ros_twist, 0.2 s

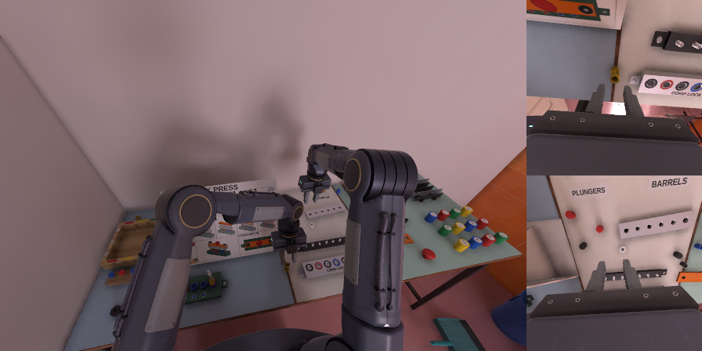R 550 -305 157, 0 0 -100, 0 -100 0, 29. L 361 -162 74, -26 0 -97, 0 -100 0, 31. Base. Camera 57 -17 736, 76 -14 -64, -18 -98 0

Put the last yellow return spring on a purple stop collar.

right_twist: {linear: {x: 0.002, y: 0.001, z: -0.001}, angular: {x: 0.00, y: 0.00, z: 0.00}}
right_gripper: {position: 0.029}
left_twist: {linear: {x: 0.004, y: 0.000, z: -0.098}, angular: {x: 0.00, y: 0.00, z: 0.00}}
left_gripper: {position: 0.031}
cmd_vel: {linear: {x: 0.000, y: 0.000}, angular: {z: 0.00}}
